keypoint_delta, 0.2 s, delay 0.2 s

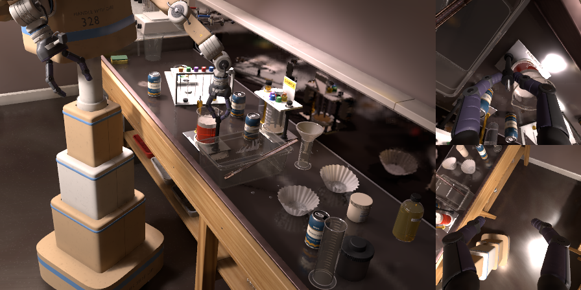R -375 574 1284, 54 82 -17, -53 18 -83, 84, tips 0 -51 146, 0 50 146. L 61 882 1748, 0 100 0, -96 0 28, 16, tips 0 15 145, 0 -18 146. Base. Camera 1059, 3 50 86, 100 -7 0

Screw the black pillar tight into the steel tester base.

R499500500503499504498501496t500500500i500500500 L501491499513500495486500503t500491497i500514495 B500500500
